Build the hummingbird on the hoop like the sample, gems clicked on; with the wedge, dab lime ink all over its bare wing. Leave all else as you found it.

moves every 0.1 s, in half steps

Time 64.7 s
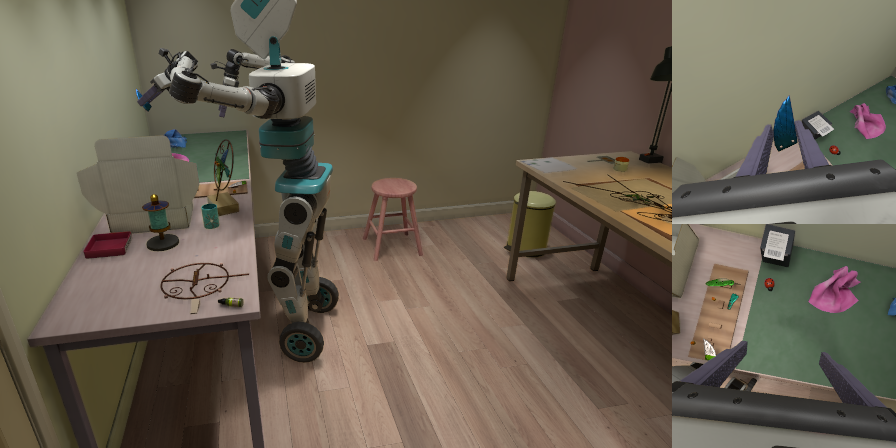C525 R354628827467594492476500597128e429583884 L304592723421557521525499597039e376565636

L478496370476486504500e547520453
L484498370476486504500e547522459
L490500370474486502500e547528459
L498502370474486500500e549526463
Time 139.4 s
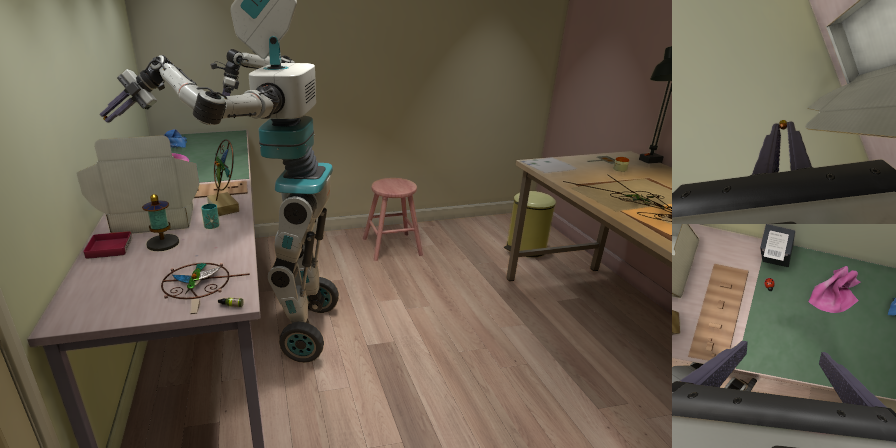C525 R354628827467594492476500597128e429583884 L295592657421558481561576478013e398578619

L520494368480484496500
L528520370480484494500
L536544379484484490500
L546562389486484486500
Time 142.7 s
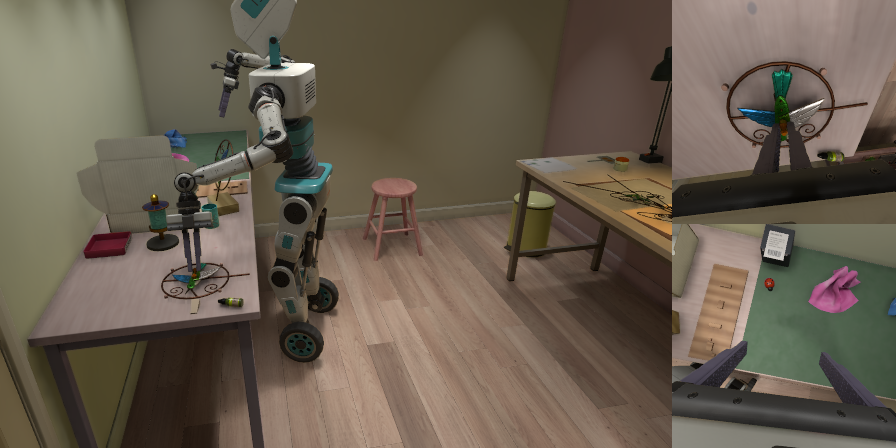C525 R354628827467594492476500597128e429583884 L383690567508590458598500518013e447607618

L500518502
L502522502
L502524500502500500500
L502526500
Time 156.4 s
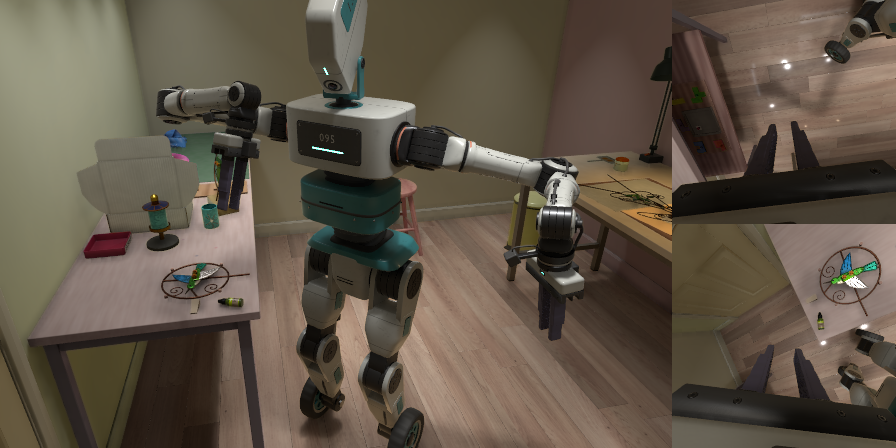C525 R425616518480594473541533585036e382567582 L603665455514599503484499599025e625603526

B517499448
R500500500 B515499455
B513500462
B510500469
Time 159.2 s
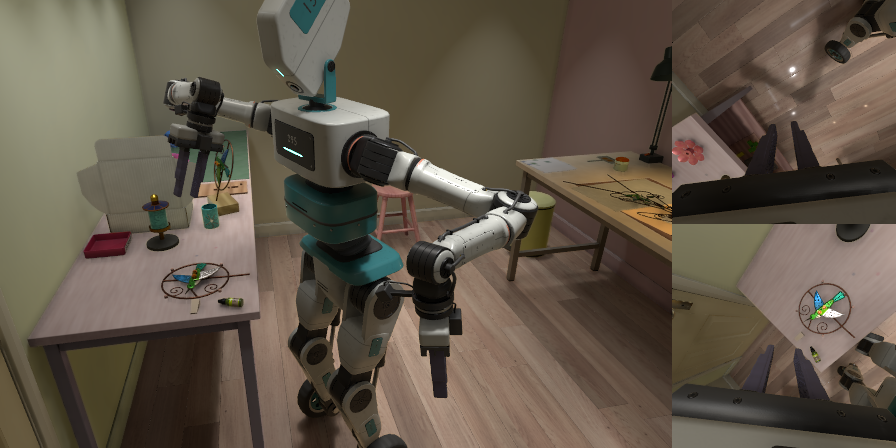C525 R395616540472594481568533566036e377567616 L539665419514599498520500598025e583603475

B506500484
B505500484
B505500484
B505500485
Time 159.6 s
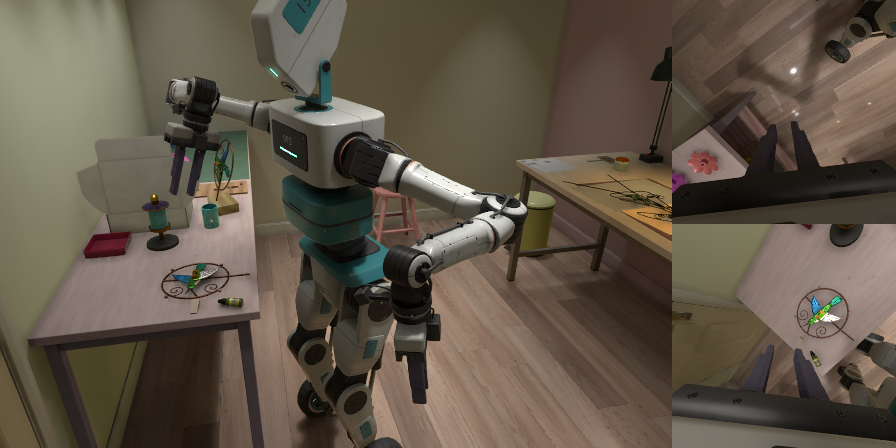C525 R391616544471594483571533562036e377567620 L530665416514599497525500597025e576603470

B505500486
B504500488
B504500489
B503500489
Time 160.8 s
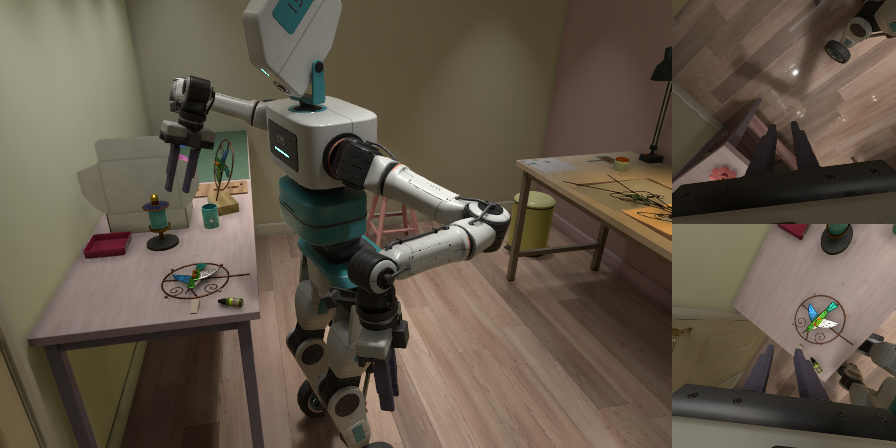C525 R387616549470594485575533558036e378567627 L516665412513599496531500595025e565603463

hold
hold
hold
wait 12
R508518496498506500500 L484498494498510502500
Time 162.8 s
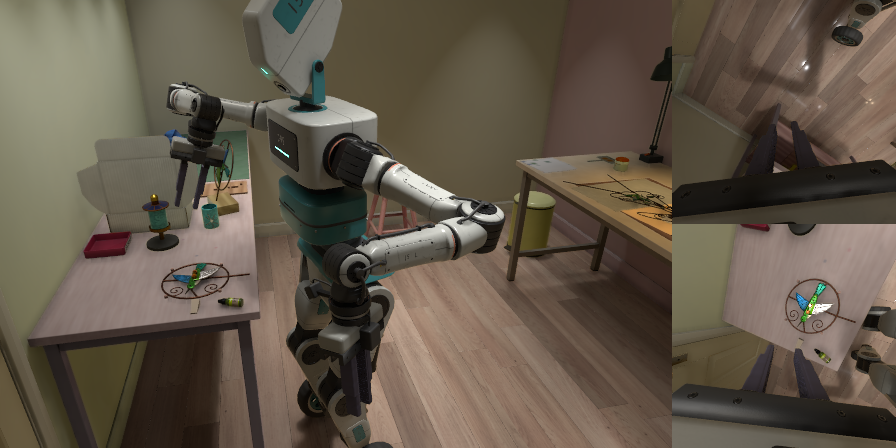C525 R393628546469594488591533526036e377570621 L499662406506598484561509578025e560600457

R528558486484570494500 L372482478482570506500e459476457
R530562486482570494500 L368484490482572506500e455476459
R534568485482570494500 L366484502482572506500e451476461
R536572485482572494500 L366484516484572506500
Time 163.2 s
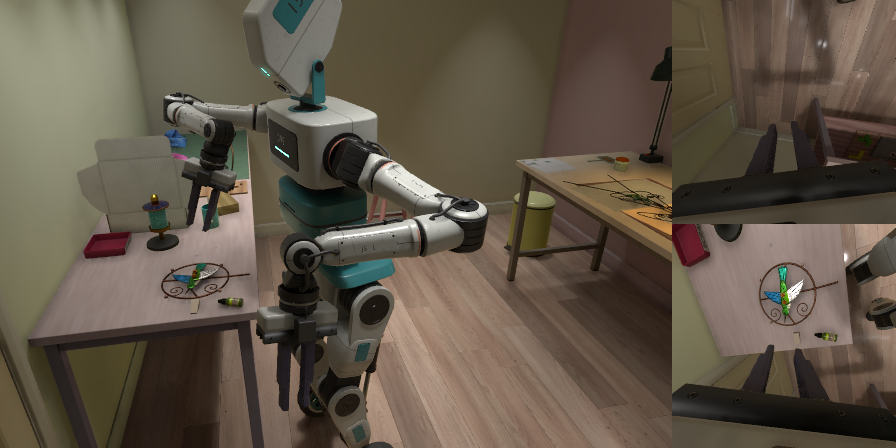C525 R400642543468595493592529472036e376576610 L470659405491595471592519533025e550594447

R536572485482572496500 L366488528484572506500
R534568485482572498500 L367490542484572506500
R534566485480572498500 L369490554484574506500
R534566485480572498500 L375492566484574506500
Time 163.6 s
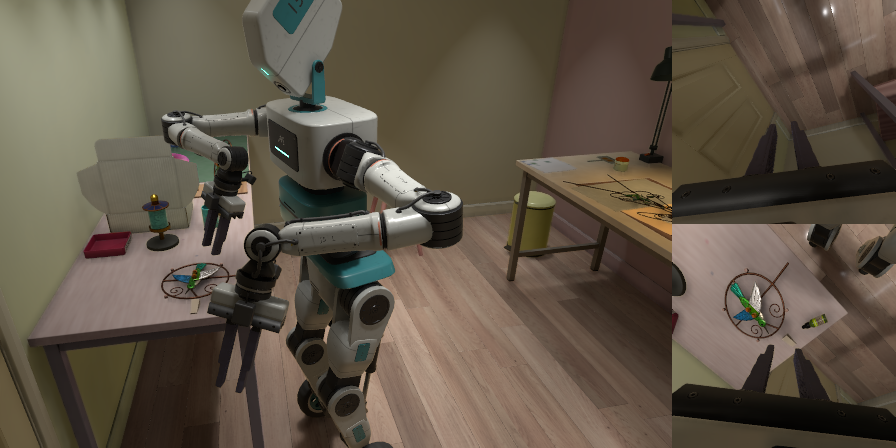C525 R407658539467594498563520425036e378586597 L441657415471591471595523477025e537588440

R532566484482572500500 L379494578484574508500
R532564484482572502500e521534450 L387494592486572508500e440474483
R534564485480572502500e523526452 L394496602486572508500e438476483
R530562486480570502500e525542462 L402496611486572510500e434482489
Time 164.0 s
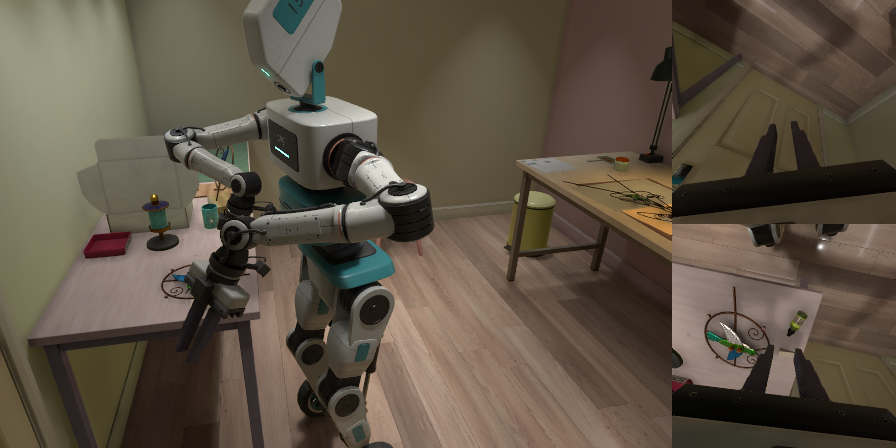C525 R414672536466594503514508401036e383596586 L417656436453586481566521428025e523583436

R528562488482566502500e524556470 L410500621488572510500e436486489
R524560488488546502500 L422500631488572510500e436488493
R520556490492522502500 L434500639488572512500e434490497
R514550494 L448502637490568514500e436492501
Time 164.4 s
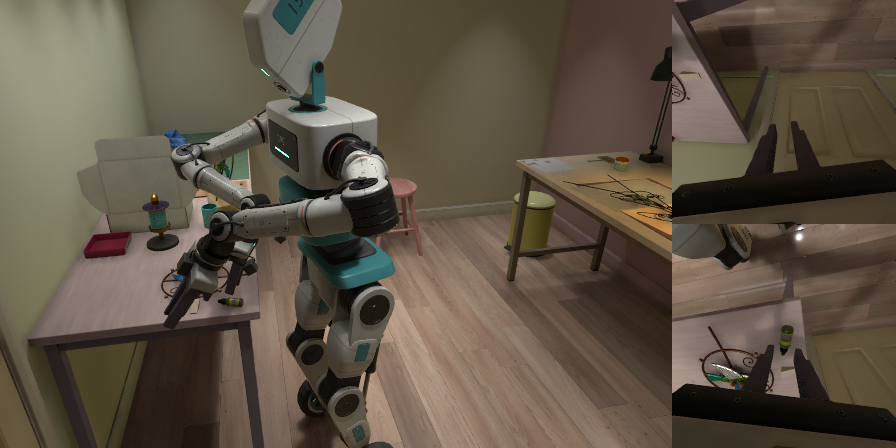C525 R419685534466594505485500401036e388606581 L401656465442581502517515403025e508579434

R508542496 L460502629492562514500
R502524498500500500500 L475500598496546510500
L489500562498528506500
L496498530500512504500
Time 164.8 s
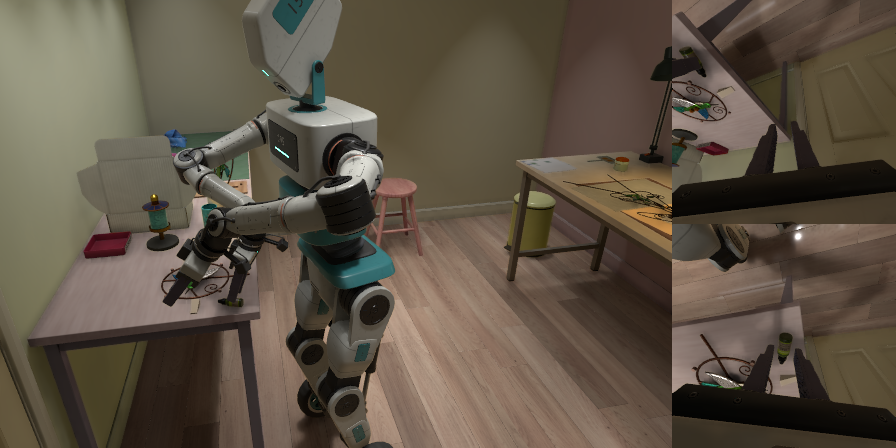C525 R420689533466594505485500401036e389610580 L397656484440578517487511402025e498579435

hold
hold
hold
hold
R500516500
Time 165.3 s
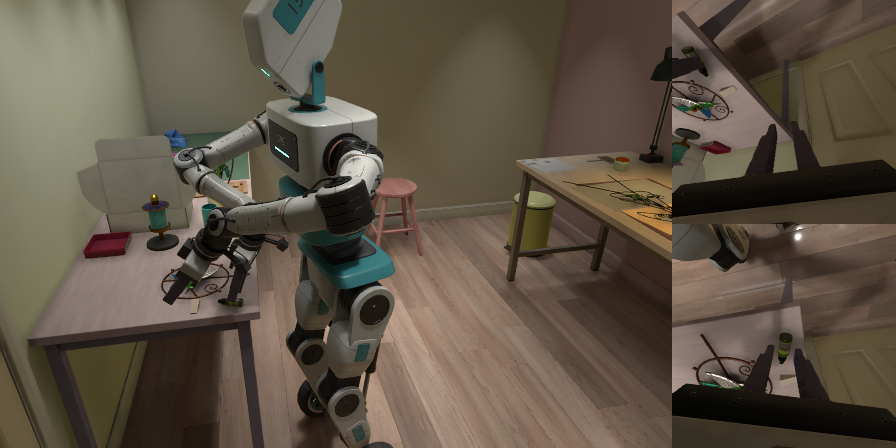C525 R420690533466594505485500401036e389610580 L396656485439578518487512402025e497579435

R500532500
R500536500
R500530500500500500497
R500516500
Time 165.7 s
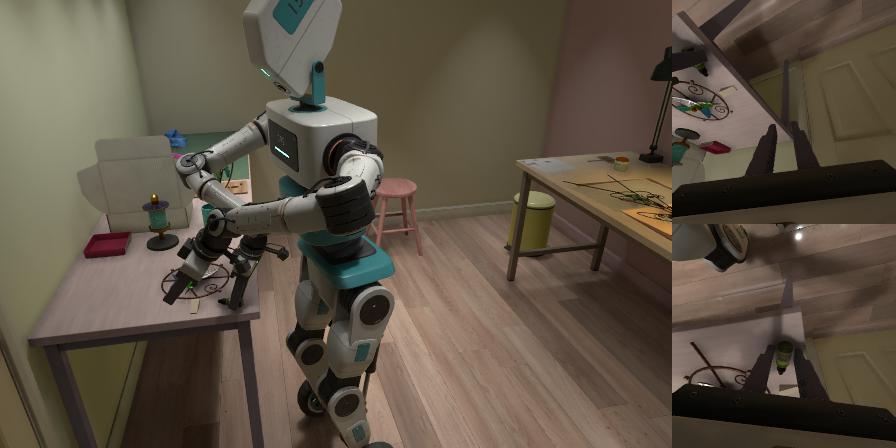C525 R420697533466594505485500401036e390613580 L396656485439578518487512402025e497579435

hold
R500500500
R500500500500500500497
hold
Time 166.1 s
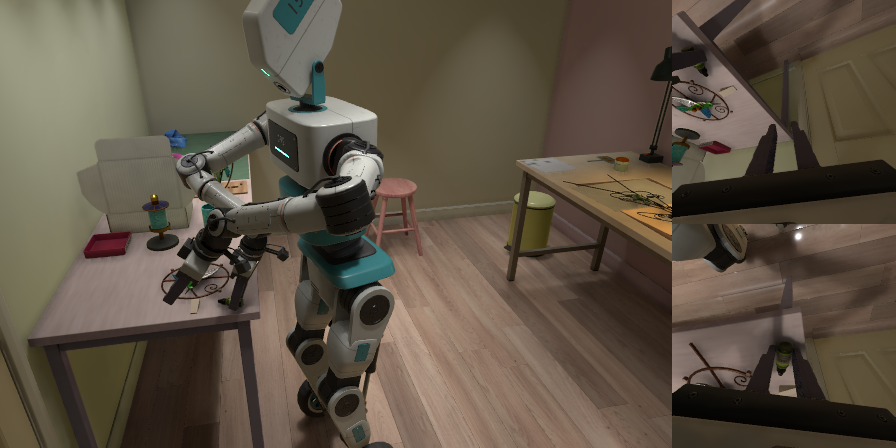C525 R420697533466594505485500401030e390613580 L396656485439578518487512402025e498579435

R500500500500500500497
hold
R500500500500500500497
hold
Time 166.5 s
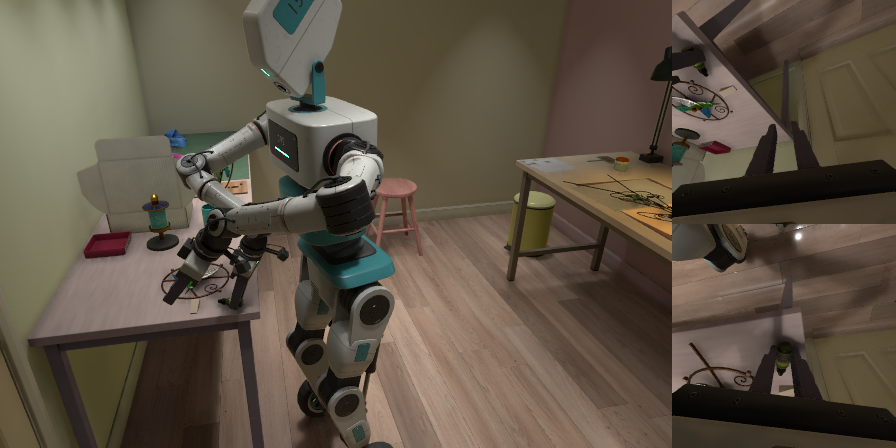C525 R420697533466594505486500401025e390613580 L396656484439578517487512402025e498579435

R500500500500502500497
hold
R500496500
R500478500
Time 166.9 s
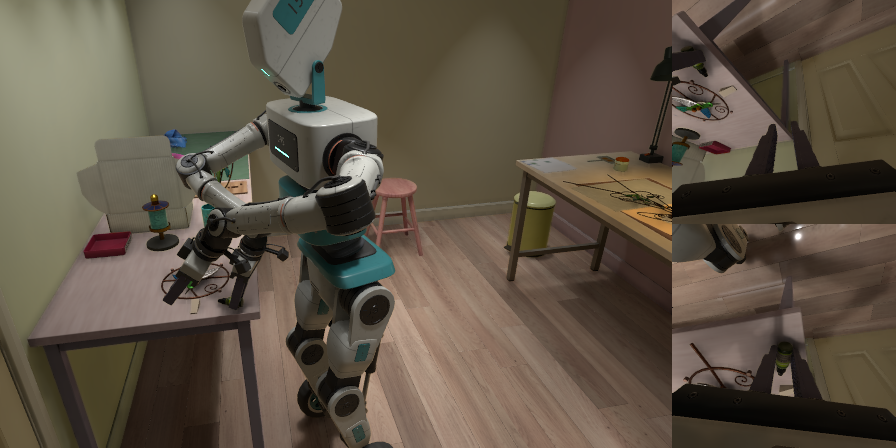C525 R420696533466594505485500401024e390613580 L396656484439578518487512402025e498579435

R498458500500498498500
R486440506500488494500
R474432512498476490500
R472452512496458484500
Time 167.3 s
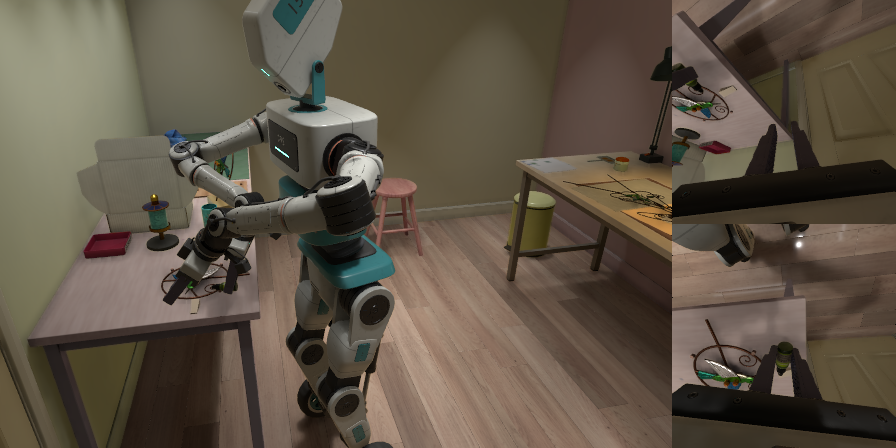C525 R416683535471596500498499400024e385606585 L396656484439578518487512402025e498579435

R476478508494442480500
R476490508490436480500e463466595
R476492508486434482500
R474492510484432484500
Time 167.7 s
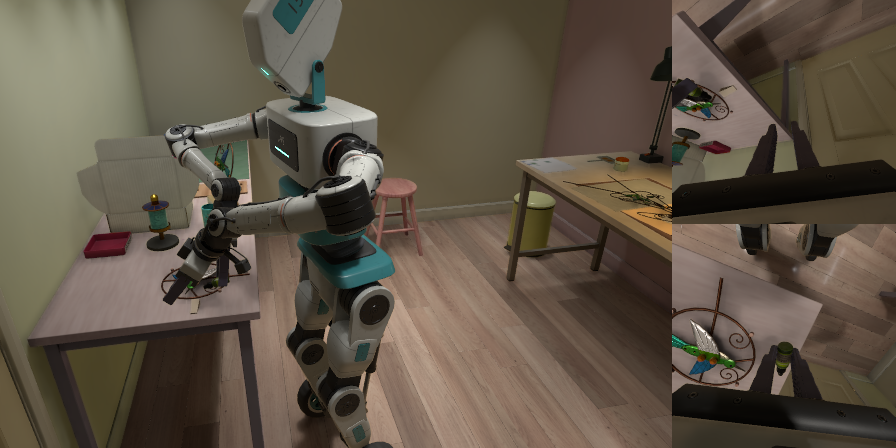C525 R411681537490598482545488411024e377599606 L396656485439578518487512402025e498579435

R474492510482432488500 L500502502500502500500
R474492508478432490500 L498502510498506500500
R476490508474432492500 L496500524498512502500
R476490510472436496500e509488586 L493500546498520506500
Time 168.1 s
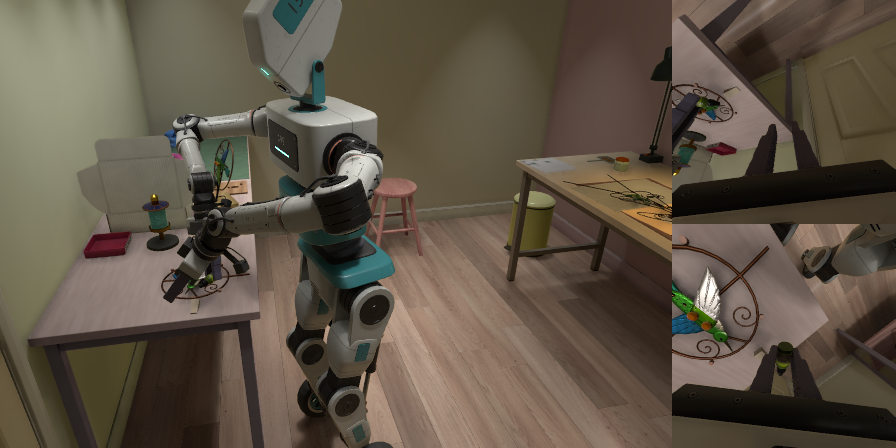C525 R405679539511593465580471447024e376596629 L396656488440577521480511403025e496579435

R476490512470438498500 L491500562496528508500
R474488510468442500500 L491500568496532510500
R472488510468448502500 L493500572496534510500
R472488510466448505500e521530552 L497500574496534510500
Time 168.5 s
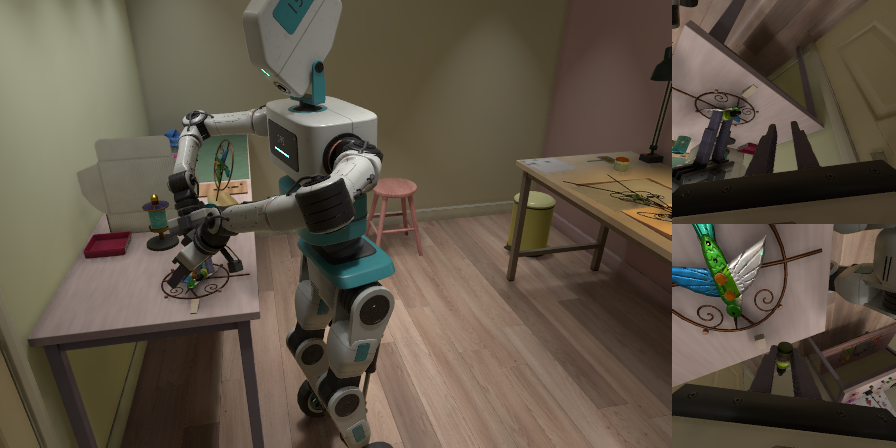C525 R399676541528583452593464492024e379597644 L394656504441574533456505410025e489579437

R474488510460448505500e527552548 L499498576498534512500
R478488512456446507500e529560540 L503498580498536512500
R478486512452448509500e526552526 L507498584498536514500
R478486510450450511500 L509496584500536514500
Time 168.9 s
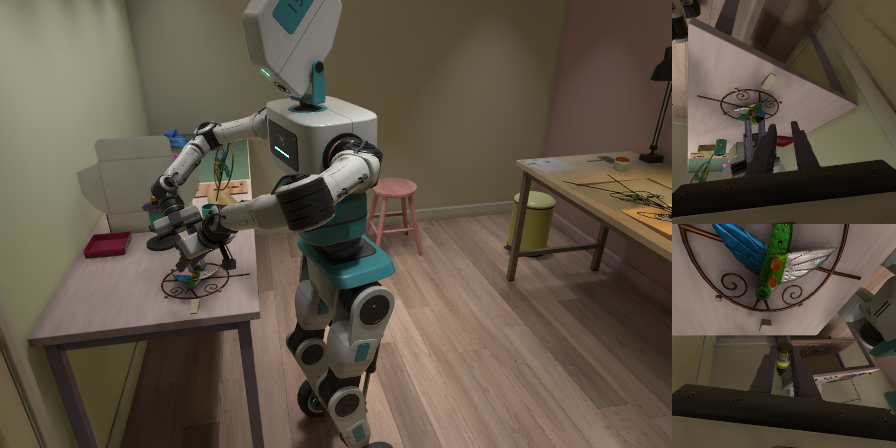C525 R394673544545567440589475539024e385608653 L395656522445569547434498425025e481579439

R478486510446452513500 L513496580500534514500
R476486512450460511500 L511496566500528512500
R476486512464474509500 L509496546502520508500
R480490508480486508500 L506498526502512504500
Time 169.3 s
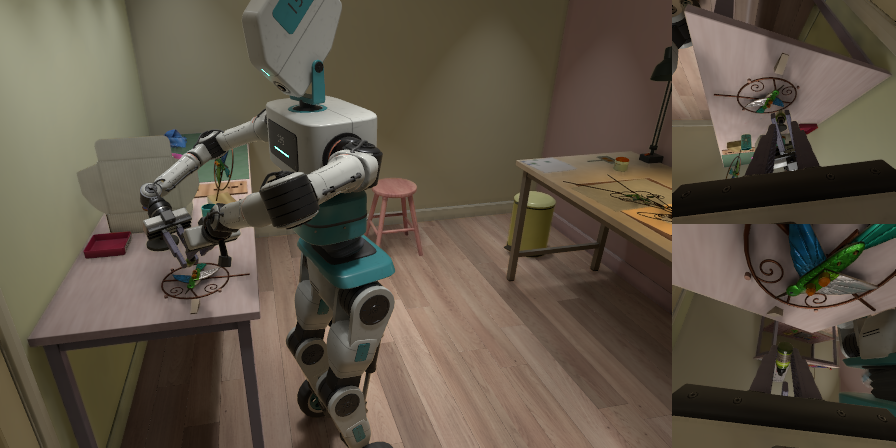C525 R388670546556551434577498564024e388615653 L398655534450565557421493439025e474579442

R490496504492494504500
L502500502
hold
hold
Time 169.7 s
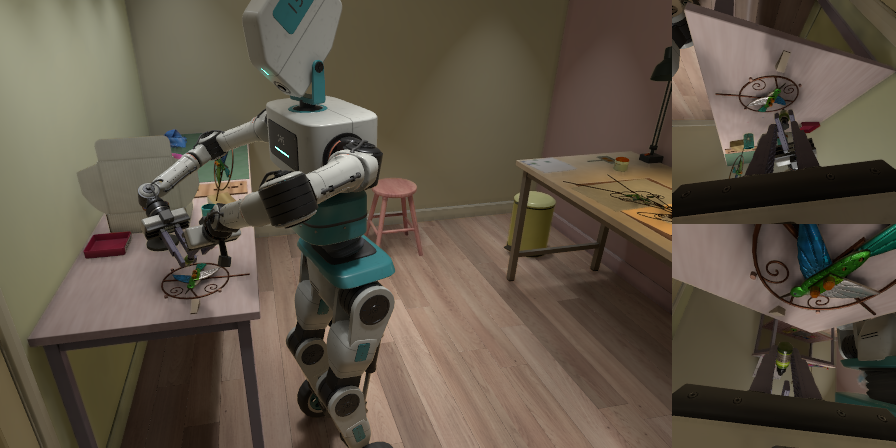C525 R388670546556550434576500565024e388616652 L398655535450564558421493440025e473579442

L492510508
L482520518
L478526524
L480526524e466522519
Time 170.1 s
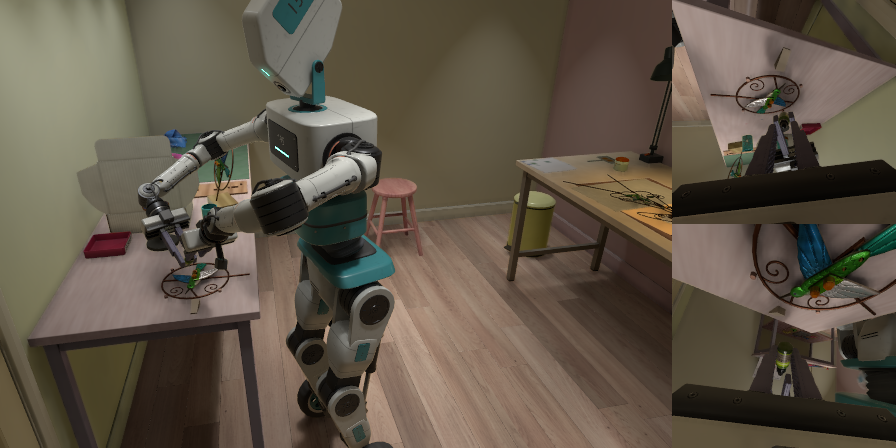C525 R388670546556550434576500565024e388615652 L394659539450564558420493440025e469583444

L482522520500500500500
L484520518
L488516516
L490514514
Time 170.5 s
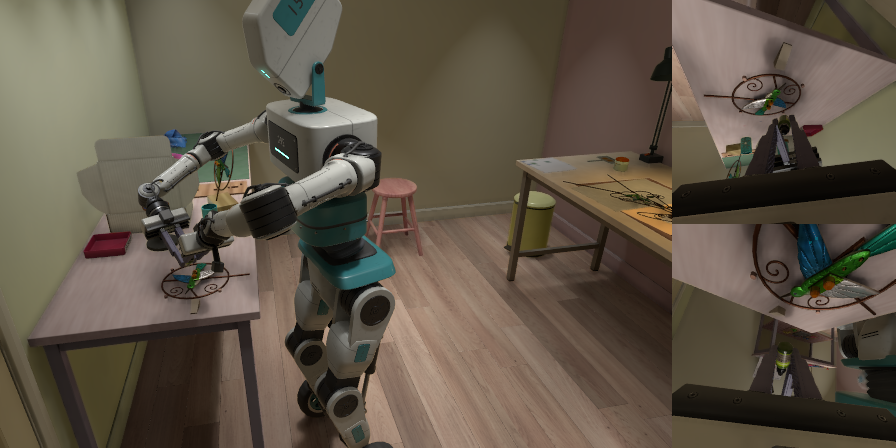C525 R388670546556550434576500565024e388616652 L391664543450564558420493440025e463587448

L492510508
hold
hold
L502500500500500500495
hold
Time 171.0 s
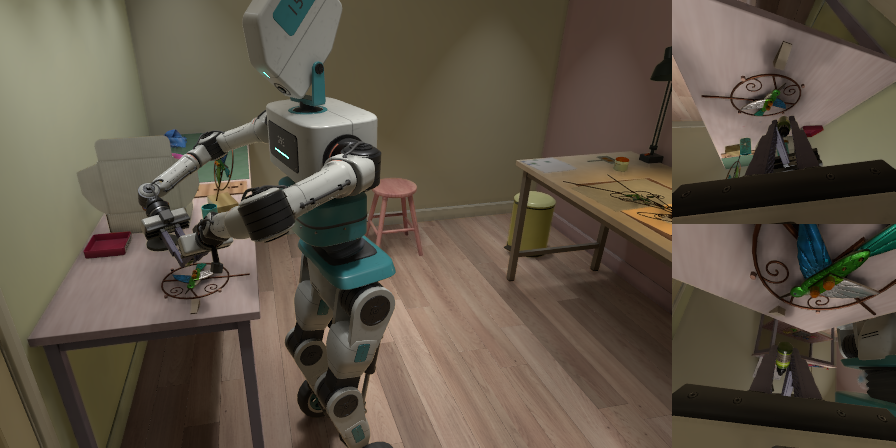C525 R388670546556550434576500565024e388616652 L390665543450564558420493440025e462588448

hold
hold
L500500500500500500495
hold
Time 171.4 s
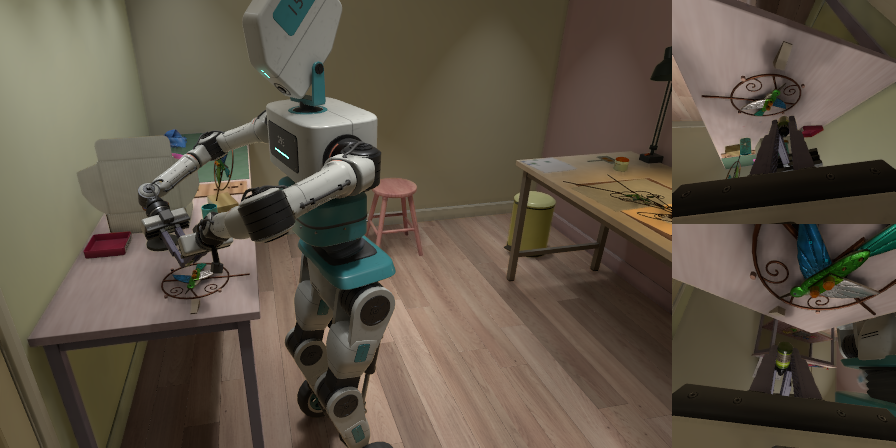C525 R388670546556550434576500565024e388616652 L390665543450564558420493440018e462589448

L500500500500500500495
hold
L500500500504496496500
L500500500522470474500
L500500500545444449500
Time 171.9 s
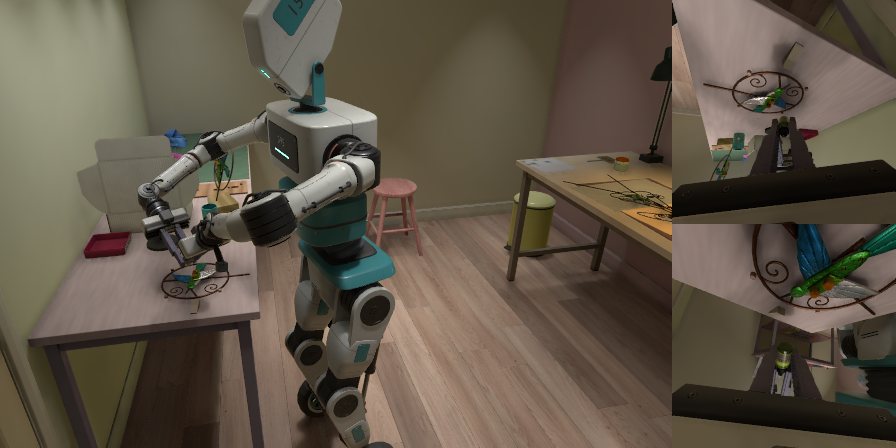C525 R388670546557550434576500565024e388616652 L390665544450565558431511429018e463591448

L500500498555432439500
L498500498555430437500
L500500500553430437500
L500500500553430439500
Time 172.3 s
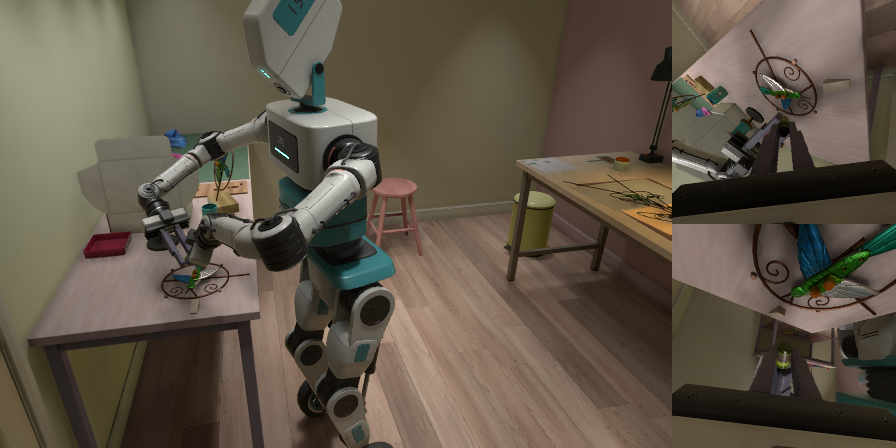C525 R388670546556550434576500565024e388616652 L390664544451565558492563423018e467602446

L500502498555430439500
L498502498555430437500
L498502498553430437500
L498502498553428437500
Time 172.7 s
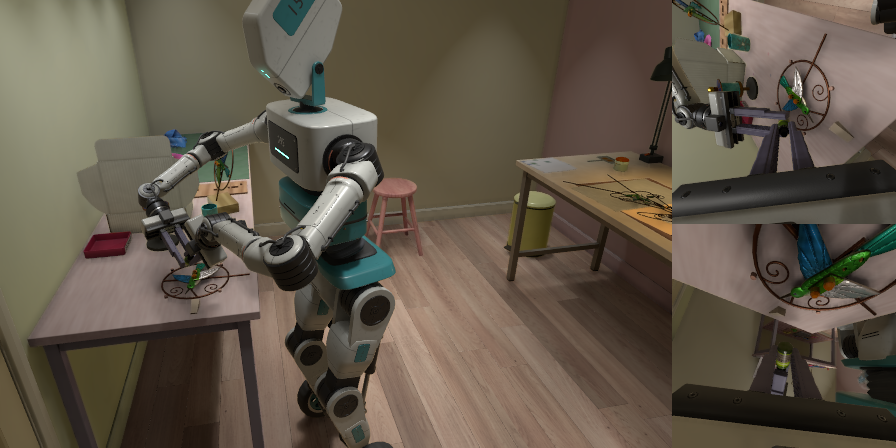C525 R388670546556550434576500565024e388616652 L390664544451564559558575467018e472613447

L500502498553428437500
L500502498553430437500
L500502498553430437500
L498502498553430437500
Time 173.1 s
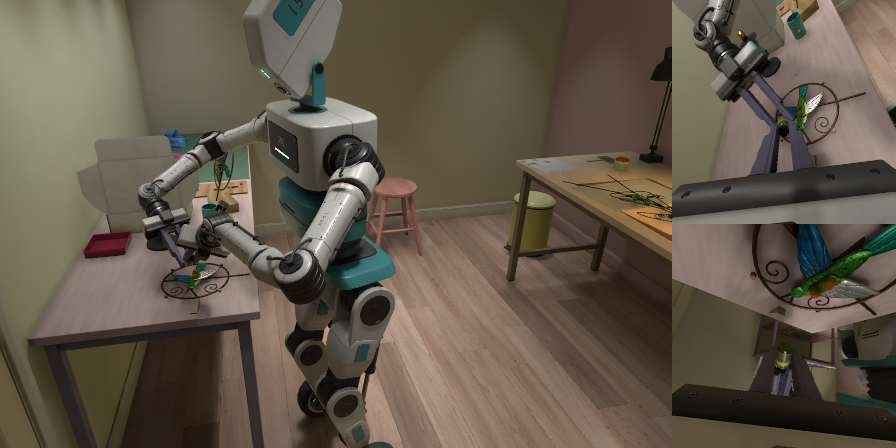C525 R388670546556550434576500565024e388616652 L390664544450564559587537533018e475622449

L500504498553430437500
L500504498553430437500
L500504498553430435500
L500504500553430435500
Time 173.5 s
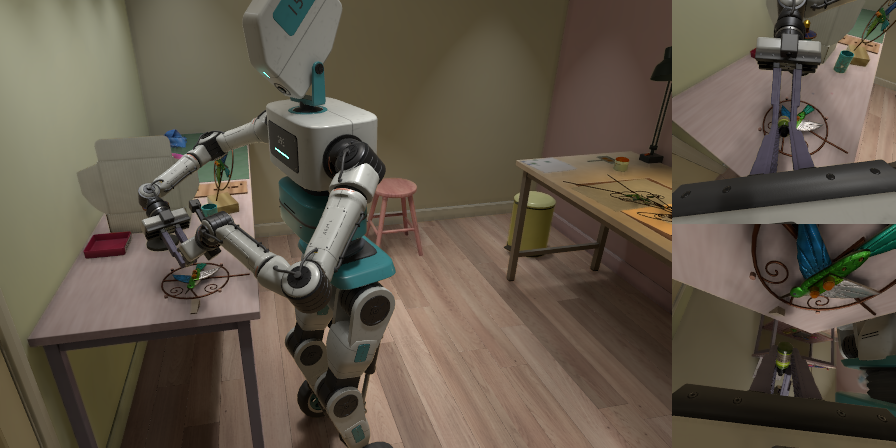C525 R388670546556550434576500565024e388616652 L390664543451564559559476577018e478630453

L500504500553430437500
L500502500553430437500
L500502500553430437500
L500504500555430437500e512528526
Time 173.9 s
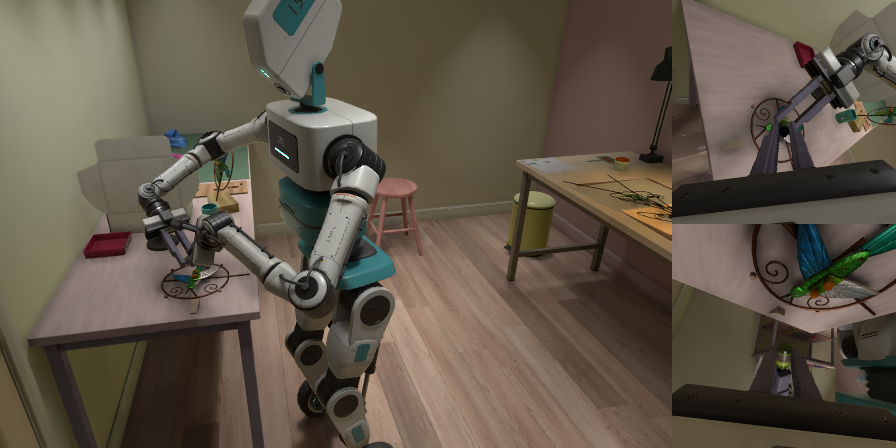C525 R388670546556550434576500565024e388616652 L390664543450564558494430571018e481638458

L500504500555430437500
L502504502553430435500
L500504502553430435500
L500502502553430437500
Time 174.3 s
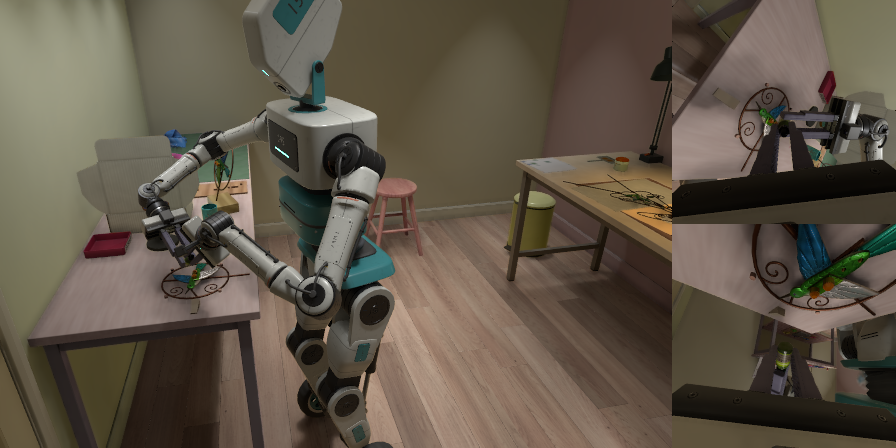C525 R388670546556550434576500565024e388616652 L390664543450564558431430519018e483645464

L500502502553430437500
L500502502555430437500
L500502502555430437500
L500502502553430437500
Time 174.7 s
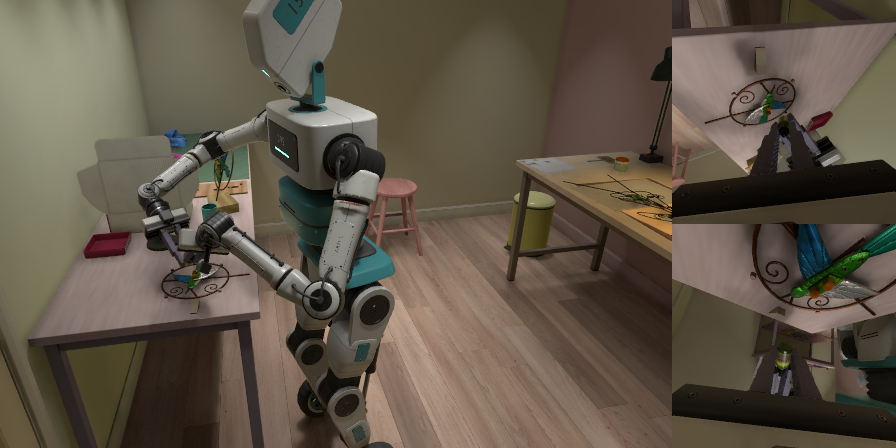C525 R388670546556550434576500565024e388616652 L390664543450564559414475455018e486652473

L500502502553430437500
L500500500549436441500e507532570
L510488490531460464500e507528564
L520474478510486488500e509516538
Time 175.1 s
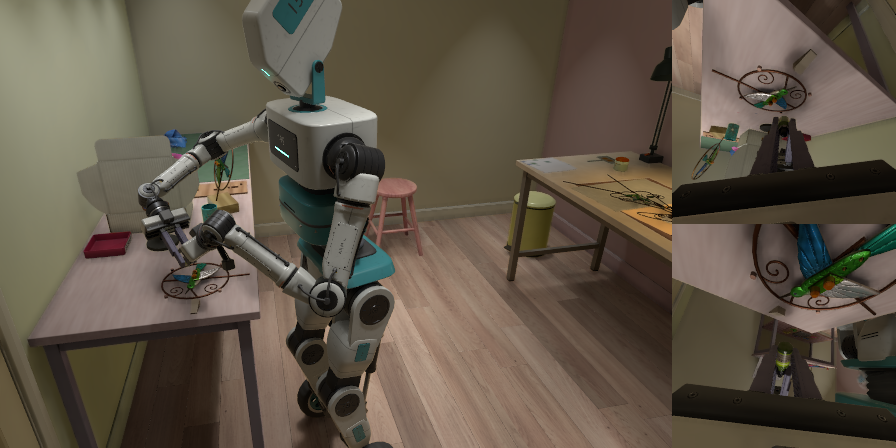C525 R388670546556550434576500565024e388615652 L392663541451564558437520425018e487658487

L524466472e506508522
L522468474500500500500e502506518
L512480486e498504512
hold
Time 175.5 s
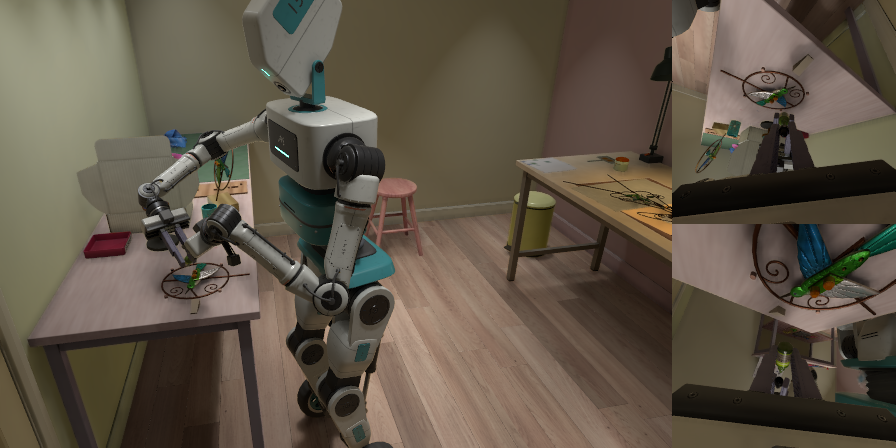C525 R388670546556550434576500565024e388615652 L396657537451564558437520425018e489660490

L500498500
hold
R498500502502500500500 L500502500498502502500
R486496506510504502500 L506510502490508504500
R470492512522512504500 L514518506480516506500
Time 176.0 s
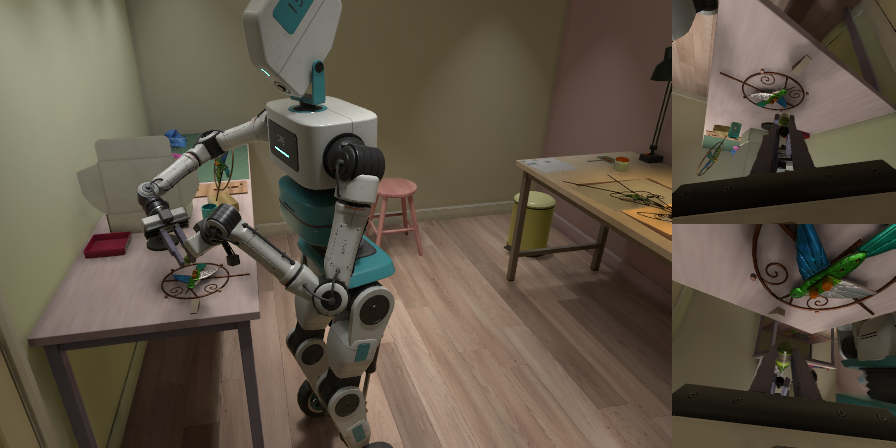C525 R387670547555552435577498564024e387614652 L397658537451566558435517426018e489660490

R456490517540524509500 L520524506468528510500
R446488523552536513500 L520526504458538511500
R436484527556544517500 L520526502454546511500
R432482531554546519500 L520526502454550511500
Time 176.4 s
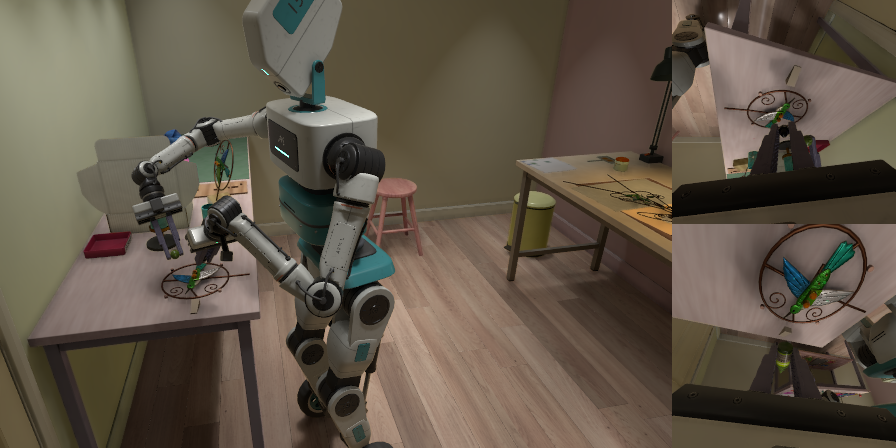C525 R375667552535577447591487540024e385603654 L401664538459578548417491445018e484656483

R434482529550548521500 L524528504456552509500
R440484527546548521500 L526532506456552505500
R450484521534540519500 L526530506458554503500
R462486515520528512500 L524528504462556501500
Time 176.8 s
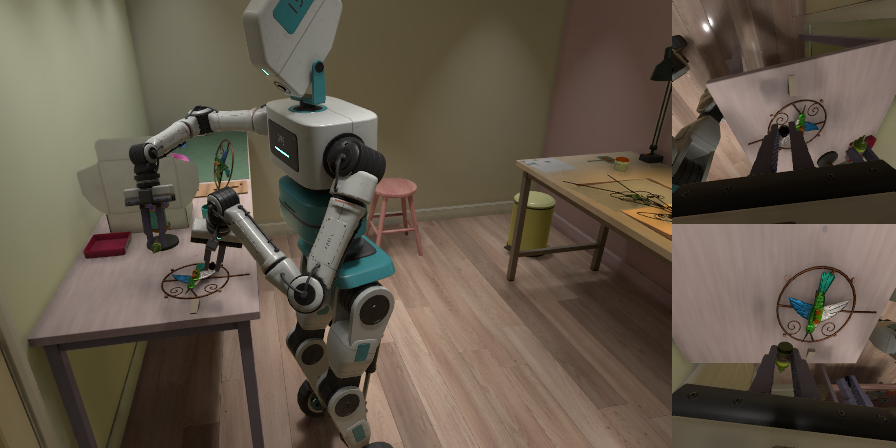C525 R362663558507595469600494504024e381593650 L406670539471590534404474488018e476651478

R480492510510514506500 L524528504464556499500e458468485
L524526506466558497500e450454475
L524524504468560496500e442442473
L524524504470560492500e442442481
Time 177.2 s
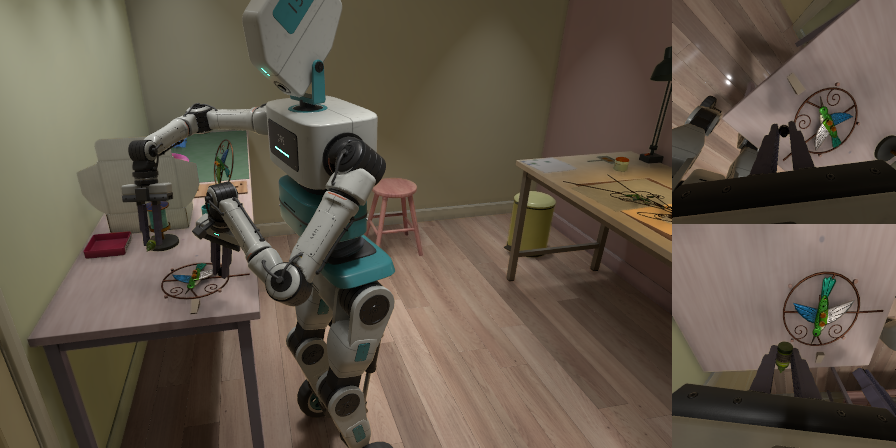C525 R359662559503596473600497498024e381592649 L411676540484597518410478538018e465641474

L524524504474560490500e442440491
R500500500 L524526502476558488500e450452503
L522534502480550488500
L518540504486538490500
